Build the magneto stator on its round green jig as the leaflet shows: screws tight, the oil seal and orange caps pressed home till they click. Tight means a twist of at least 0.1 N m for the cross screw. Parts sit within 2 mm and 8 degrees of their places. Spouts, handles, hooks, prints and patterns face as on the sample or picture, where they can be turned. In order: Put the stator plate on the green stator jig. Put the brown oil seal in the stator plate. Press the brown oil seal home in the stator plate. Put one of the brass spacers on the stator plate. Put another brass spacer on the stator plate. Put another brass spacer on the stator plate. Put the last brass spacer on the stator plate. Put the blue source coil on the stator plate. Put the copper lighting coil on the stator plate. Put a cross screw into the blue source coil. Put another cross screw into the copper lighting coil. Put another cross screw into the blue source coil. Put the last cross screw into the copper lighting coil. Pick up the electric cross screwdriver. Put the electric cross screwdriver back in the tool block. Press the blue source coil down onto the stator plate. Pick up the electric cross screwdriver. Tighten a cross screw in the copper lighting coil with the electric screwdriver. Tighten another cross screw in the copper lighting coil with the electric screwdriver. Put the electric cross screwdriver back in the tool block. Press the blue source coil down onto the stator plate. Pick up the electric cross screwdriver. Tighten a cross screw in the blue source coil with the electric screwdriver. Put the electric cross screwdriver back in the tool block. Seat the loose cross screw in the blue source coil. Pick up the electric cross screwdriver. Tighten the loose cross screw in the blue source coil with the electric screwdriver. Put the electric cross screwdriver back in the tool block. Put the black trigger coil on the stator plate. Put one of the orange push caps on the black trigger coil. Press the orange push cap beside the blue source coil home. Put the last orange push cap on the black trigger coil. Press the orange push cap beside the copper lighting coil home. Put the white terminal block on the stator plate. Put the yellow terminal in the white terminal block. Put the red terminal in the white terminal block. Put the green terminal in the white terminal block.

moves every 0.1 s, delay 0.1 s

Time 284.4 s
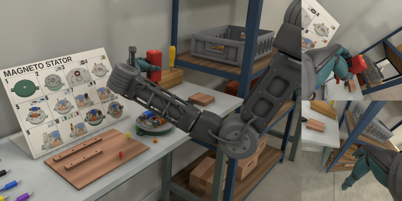C525 R634606517500600500474500597096t515488623i521606624m504606625r487607622e725544525 L499575495579510561562491422034t500478622i522430626m504427626r487425623e555601415

hold
hold
hold
hold
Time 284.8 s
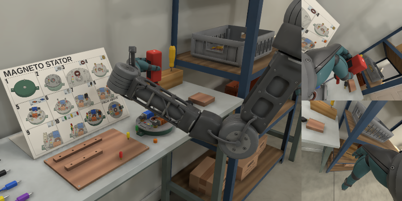C525 R634606517500600500474500597096t515488623i521606624m504606625r487607622e725544525 L499575495579510561562491422034t500478622i522429626m504427626r487425623e555601415

hold
hold
hold
hold
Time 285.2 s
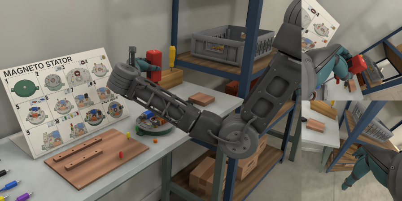C525 R634606517500600500474500597096t515488623i521606624m504606625r487607622e725544525 L499575495579510561562491422034t500478622i522429626m504427626r487425623e555601415

hold
hold
hold
hold
